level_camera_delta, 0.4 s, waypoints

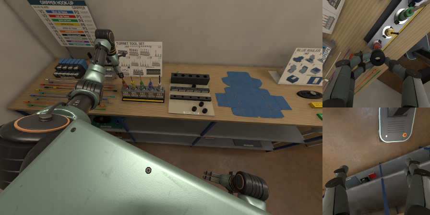R 307 690 -19, 0 100 1, -91 0 42, 126, tips 0 -75 146, 12 74 147, -12 74 147. L -293 502 614, 0 100 0, 55 0 -83, 24, tips 0 26 145, 12 -18 146, -12 -13 145. Base. Head 24 57. Camera 737, 0 84 55, 100 0 0

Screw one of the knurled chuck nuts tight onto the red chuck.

R500500500500500500500t500500500i500500500m500500500 L499549500500500500485t500475491i500520492m500517492 B500500500 E500500
